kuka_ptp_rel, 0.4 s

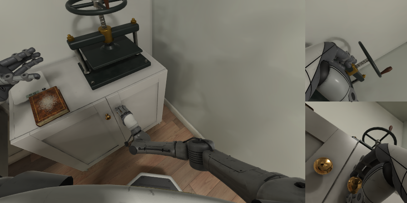R joints 35 -3 -90 61 77 63 -40, 528 258 214, 70 69 -19, 14 13 98, 27, tips 14 24 134, 24 71 135, 6 63 136, -11 63 131. L joints -18 32 47 129 -83 46 -123, 409 402 636, 57 -81 12, -82 -58 -1, 104, tips 9 10 133, 25 -112 135, 7 -113 135, -11 -113 131. Torso joints 615. Camera 125 9 867, 61 6 -79, 10 -99 0

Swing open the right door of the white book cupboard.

R: PTP_REL {A1 0.01, A2 0.03, A3 0.03, A4 0.07, A5 0.01, A6 -0.03, A7 -0.05}
R: GRIP(22.2)
R: SET_index({index_x 0.4, index_y -6.4, index_z -0.1})
R: SET_middle({middle_x 0.3, middle_y -1.0, middle_z 0.3})
R: SET_ring({ring_x 0.0, ring_y -4.7, ring_z 0.1})
